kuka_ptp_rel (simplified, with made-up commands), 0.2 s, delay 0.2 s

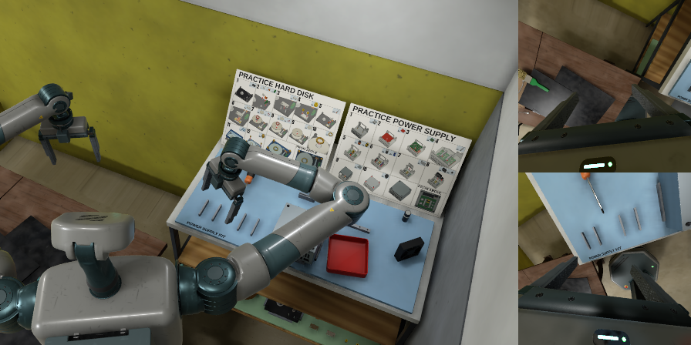R joints 86 64 -75 131 98 -87 128, 459 -264 168, 5 22 -97, -87 -47 -15, 128. L joints 98 33 -86 92 -83 98 -121, 644 178 215, 0 0 -100, 0 -100 0, 128. Torso joints 654. Base. Camera -485 -235 1496, 62 -10 -78, -12 -99 4

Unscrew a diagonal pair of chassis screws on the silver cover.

R: PTP_REL {A1 4.80, A2 -1.31, A3 -6.35, A4 -0.38, A5 0.15, A6 0.83, A7 1.94}
L: PTP_REL {A1 0.13, A2 -0.01, A3 -0.05, A4 -0.04, A5 0.10, A6 0.02, A7 -0.02}
SET_torso({t1 -1.0})
